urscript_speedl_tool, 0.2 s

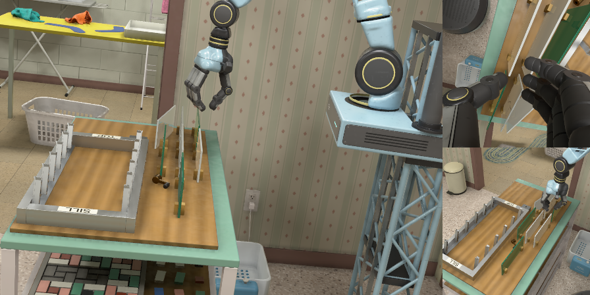R 12 468 1821, -8 100 -2, -92 -9 -38, 24, tips 0 -26 175, 30 21 177, 0 21 177, -30 21 177. Camera 679, 4 32 95, 99 -13 0

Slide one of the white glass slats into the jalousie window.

speedl(in_tool([0.093, 0.029, 0.054, -0.04, -0.03, 0.47]), a=5)
rq_move(229)
set_thumb([0.000, 0.028, -0.010])
set_index([0.000, -0.006, -0.003])
set_middle([0.000, -0.006, -0.003])
set_ring([0.000, -0.006, -0.003])
